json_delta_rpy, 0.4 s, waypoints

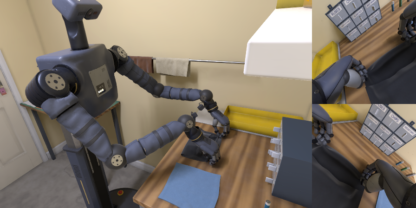R 584 37 150, -4 11 -99, 100 -3 -4, 0, tips 17 46 120, 21 59 124, 4 60 123, -13 60 122, -27 62 110. L 624 227 149, -7 -9 -99, -95 31 4, 0, tips 16 -46 120, 20 -59 124, 4 -59 123, -12 -59 122, -27 -61 109. Base. Camera 608 -653 768, -32 84 -44, 95 31 -8

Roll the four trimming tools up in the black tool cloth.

{"right": {"position": {"x": -3.3, "y": -0.6, "z": -1.3}, "rotation": {"roll": 0.0, "pitch": 0.1, "yaw": -0.1}, "thumb": {"thumb_x": 1.0, "thumb_y": 13.1, "thumb_z": -6.0}, "index": {"index_x": -1.3, "index_y": -12.4, "index_z": -3.8}, "middle": {"middle_x": 0.0, "middle_y": -3.2, "middle_z": 0.1}, "ring": {"ring_x": 0.0, "ring_y": -2.8, "ring_z": 0.0}, "little": {"little_x": 0.0, "little_y": -2.6, "little_z": 0.0}}, "left": {"position": {"x": -2.8, "y": 0.8, "z": 0.1}, "thumb": {"thumb_x": 2.0, "thumb_y": -16.0, "thumb_z": -7.0}, "index": {"index_x": 0.0, "index_y": 10.9, "index_z": -2.9}, "middle": {"middle_x": 0.0, "middle_y": 2.6, "middle_z": -0.4}, "ring": {"ring_x": 0.0, "ring_y": 1.6, "ring_z": 0.0}, "little": {"little_x": 0.0, "little_y": 2.2, "little_z": 0.0}}}
